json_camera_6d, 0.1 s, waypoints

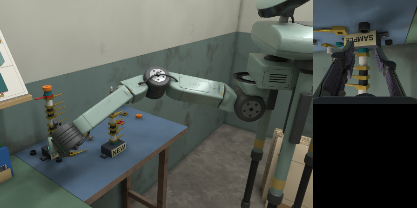R -368 165 989, -44 28 86, -85 18 -49, 38. Base. Camera 608, 3 -92 -39
{"arm": {"position": [-0.368, 0.165, 0.989], "rotation": [0.291, 0.944, -0.156, -0.851, 0.181, -0.492], "gripper": 0.038}, "base": [0.000, 0.000, 0.000]}

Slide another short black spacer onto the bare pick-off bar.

{"arm": {"position": [-0.368, 0.185, 0.997], "rotation": [0.289, 0.943, -0.167, -0.854, 0.175, -0.489], "gripper": 0.038}, "base": [0.000, 0.000, 0.001]}
